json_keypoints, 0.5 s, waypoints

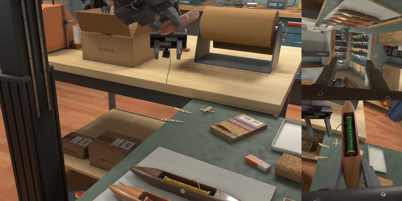R 443 -140 1132, 29 78 -56, 91 -5 41, 34. L 387 28 1018, 30 -91 -28, 95 31 0, 51. Camera 669 -804 1245, -34 86 -39, 93 37 1
{"right": {"points": [408.8, -233.0, 1198.6, 418.9, -138.4, 1120.6, 468.1, -140.9, 1142.6]}, "left": {"points": [351.9, 137.4, 1051.4, 420.9, 38.6, 1017.9, 353.8, 17.0, 1017.7]}}

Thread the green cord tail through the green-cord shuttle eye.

{"right": {"points": [408.7, -233.6, 1198.6, 423.2, -139.0, 1122.9, 463.4, -141.1, 1140.9]}, "left": {"points": [383.6, 59.8, 1049.1, 441.7, -42.1, 1013.4, 394.0, -58.1, 1016.9]}}
